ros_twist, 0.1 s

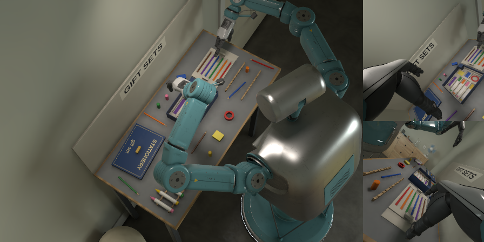R 616 -182 73, -4 22 -97, -15 96 22, 71, tips 15 -12 123, 15 105 124, 6 43 75. L 471 188 325, 0 0 -100, -100 0 0, 96, tips 15 12 123, 21 -106 124, 4 -106 125. Base. Camera -111 673 1799, 33 -25 -91, -72 -69 -7

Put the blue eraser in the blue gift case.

right_twist: {linear: {x: 0.000, y: 0.000, z: 0.000}, angular: {x: 0.00, y: 0.00, z: 0.00}}
right_gripper: {position: 0.071}
right_thumb: {thumb_x: 0.000, thumb_y: 0.000, thumb_z: 0.000}
right_index: {index_x: 0.000, index_y: 0.000, index_z: 0.000}
right_middle: {middle_x: 0.000, middle_y: 0.000, middle_z: 0.000}
left_twist: {linear: {x: 0.000, y: 0.000, z: 0.000}, angular: {x: 0.00, y: 0.00, z: 0.00}}
left_gripper: {position: 0.096}
left_thumb: {thumb_x: 0.000, thumb_y: 0.000, thumb_z: 0.000}
left_index: {index_x: 0.000, index_y: 0.000, index_z: 0.000}
left_middle: {middle_x: 0.000, middle_y: 0.000, middle_z: 0.000}
cmd_vel: {linear: {x: -0.015, y: 0.012}, angular: {z: 0.06}}
